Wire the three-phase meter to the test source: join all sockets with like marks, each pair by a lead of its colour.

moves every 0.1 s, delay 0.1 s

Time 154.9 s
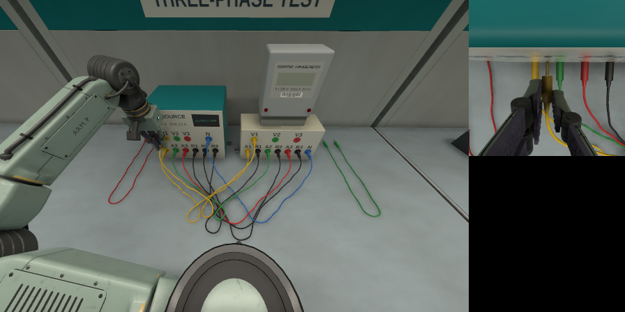C546 R435590354501598521600500497011e410561260 E500546

R500500511
R500500512
R500500511
R500500511e502496506
R500500509
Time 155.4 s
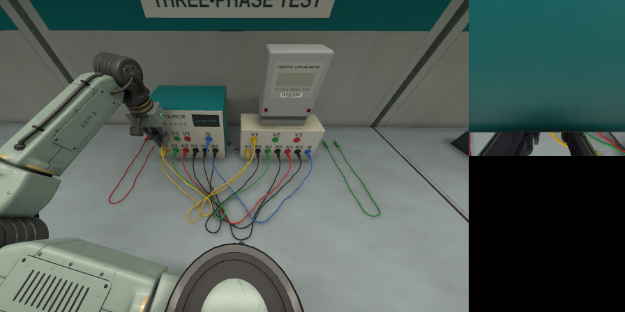C546 R435590358501598519600500497011e412560265 E500546

R500500508
R500500504
R500500500
R500500499
hold
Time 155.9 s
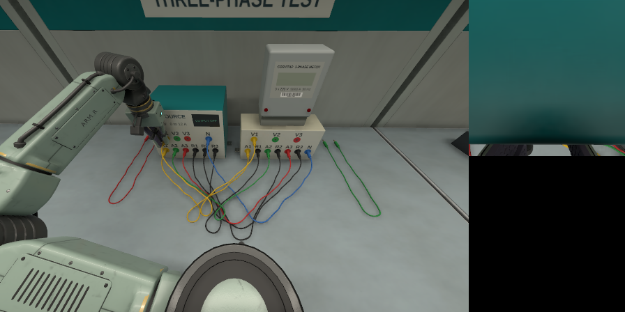C546 R435590358500598520600500497011e411560264 E500546

hold
R500500500500500499510
R500500500500500500508
hold
hold
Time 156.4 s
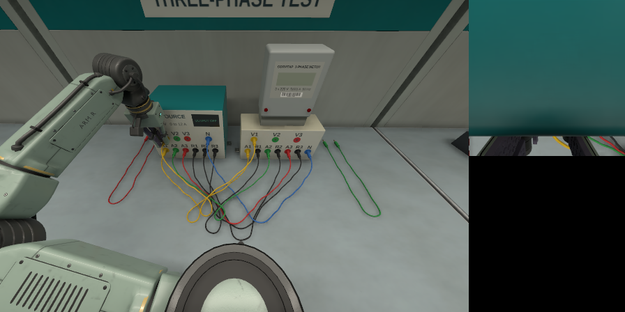C546 R435590357501598521600500497019e411560263 E500546

R500497498
R500491496
R496484494
R490481492
R478485492e500493491
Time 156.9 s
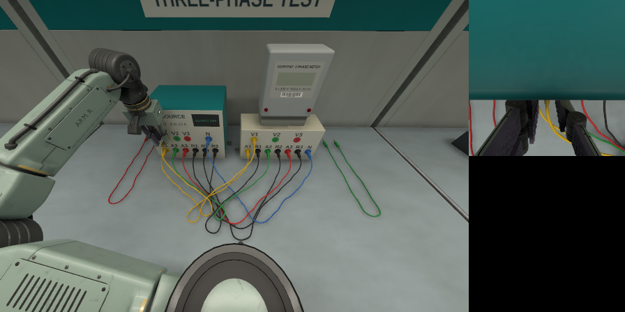C546 R435587356500598521600500497019e411559262 E500546

R465492495e499498489
R456500500e499502494
R453504506e499505501
R459508517500500500500e501504513
R470513531e504503527
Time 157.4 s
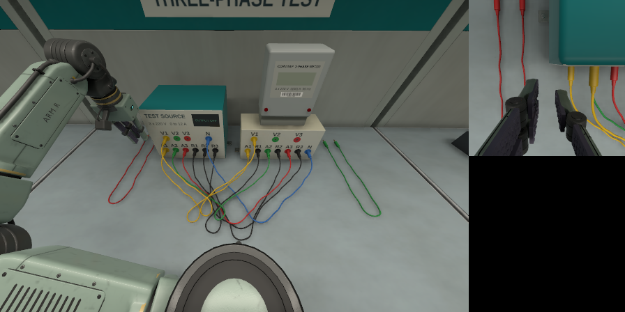C546 R416583355501598521600500497019e411559260 E500546

R481517544e508503539
R492518550e511504544
R499518551501500501500e513506545
R502517548e515505542
R502515542e516503537
